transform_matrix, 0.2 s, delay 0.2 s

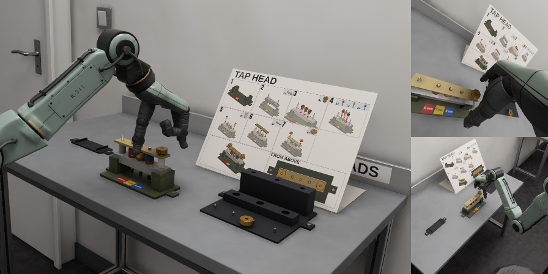R 592 -83 118, 0 0 -100, 98 -20 0, 75, tips 20 -10 148, 20 115 151, 8 52 89, -13 48 79. Camera -70 -858 453, 69 66 -29, 71 -71 6
matrix: 0.196 0.981 0.001 0.592 0.981 -0.196 0.003 -0.083 0.003 0.001 -1.000 0.118; gripper: 0.075; thumb: 0.020 -0.010 0.148; index: 0.020 0.115 0.151; middle: 0.008 0.052 0.089; ring: -0.013 0.048 0.079

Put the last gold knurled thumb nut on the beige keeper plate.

matrix: -0.013 1.000 0.000 0.598 1.000 0.013 0.001 -0.145 0.001 0.000 -1.000 0.118; gripper: 0.056; thumb: 0.020 0.006 0.149; index: 0.020 0.106 0.150; ring: -0.013 0.049 0.079
